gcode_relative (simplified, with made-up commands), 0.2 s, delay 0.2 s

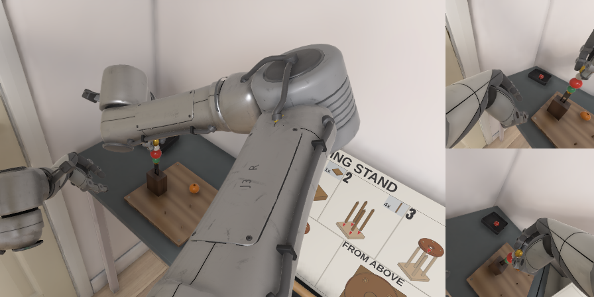R 675 54 184, 0 -1 -100, 100 -7 0, 19, tips 16 34 134, 26 68 135, 7 69 135, -11 45 64. L 585 151 89, 47 -48 -74, -71 -70 0, 15, tips 15 -29 134, 16 -73 136, 7 -47 80, -11 -43 71. Base. Camera 128 -263 737, 72 20 -67, 35 -93 10

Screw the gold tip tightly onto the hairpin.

T1 G91 G1 X-0.8 Y-1.5 Z-0.7 A-0.5 B0.3 C22.4 S22.0
T1 M100 (thumb) -0.2 -1.3 -0.1
T1 M100 (middle) 0.0 0.9 0.0
T1 M100 (ring) 0.0 -0.8 1.1
T2 G91 G1 X0.2 Y-0.4 Z0.0 A0.0 B0.0 C0.0 S15.3
